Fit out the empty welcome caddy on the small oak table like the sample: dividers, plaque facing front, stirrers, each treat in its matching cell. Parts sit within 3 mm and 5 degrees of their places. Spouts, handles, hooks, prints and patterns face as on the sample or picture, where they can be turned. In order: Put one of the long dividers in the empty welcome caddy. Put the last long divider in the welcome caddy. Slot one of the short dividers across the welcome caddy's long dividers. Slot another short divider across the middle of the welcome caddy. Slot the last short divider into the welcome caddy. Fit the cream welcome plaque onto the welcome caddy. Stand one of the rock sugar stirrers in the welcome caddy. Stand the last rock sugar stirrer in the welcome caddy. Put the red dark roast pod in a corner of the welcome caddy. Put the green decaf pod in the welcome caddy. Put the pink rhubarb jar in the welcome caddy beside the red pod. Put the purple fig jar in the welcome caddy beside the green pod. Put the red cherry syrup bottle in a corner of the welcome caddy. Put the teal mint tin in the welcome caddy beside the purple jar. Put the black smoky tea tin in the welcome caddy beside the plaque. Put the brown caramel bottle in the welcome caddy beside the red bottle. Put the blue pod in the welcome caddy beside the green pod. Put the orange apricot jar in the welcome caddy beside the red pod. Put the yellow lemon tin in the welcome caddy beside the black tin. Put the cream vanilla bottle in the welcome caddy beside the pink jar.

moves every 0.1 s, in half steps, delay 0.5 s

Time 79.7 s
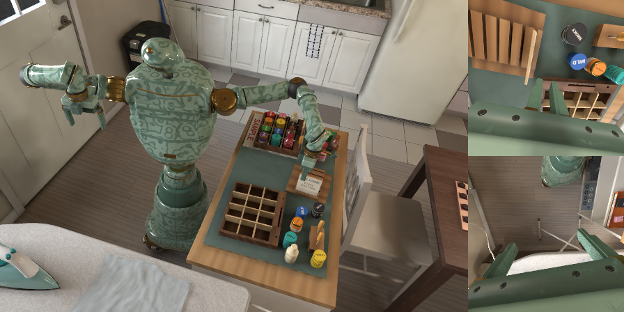C545 R375709493500600501599500489110e319680529 L591752479496600492463491407014e580693556

hold
hold
hold
L499500499503500497500
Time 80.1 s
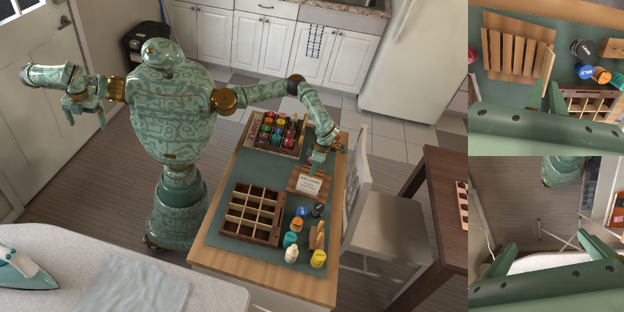C545 R375709493500600501599500489110e319680529 L598753484495600492462491408014e579693557

L499500496507500496500
L497502494509500494500
L500504494509500494500
L499504496509500494500
L500504497507500496500
